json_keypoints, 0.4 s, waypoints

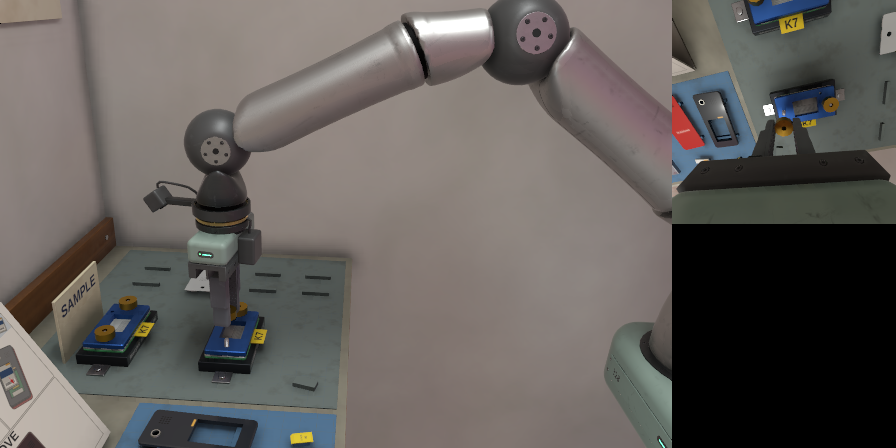R 678 5 948, 0 0 -100, -13 -99 0, 24. Base. Camera 523 627 1337, 2 -92 -38, -100 -4 4
{"arm": {"points": [678.3, 5.7, 1068.5, 680.7, 27.5, 948.4, 674.9, -16.6, 948.6]}, "base": [0.0, 0.0, 0.000]}

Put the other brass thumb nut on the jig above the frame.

{"arm": {"points": [679.7, 4.1, 1069.1, 680.4, 21.9, 949.1, 678.6, -13.6, 949.1]}}
